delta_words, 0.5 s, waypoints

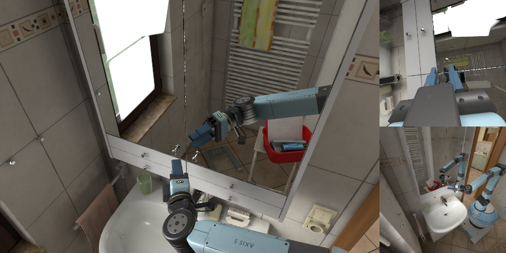R -43 625 522, -13 15 98, 2 -99 16, 30. Camera 1953, 0 66 75, 100 1 0

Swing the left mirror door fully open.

R left 5 up 2 away 18 tipaway 9 ccw 3 tipright 1
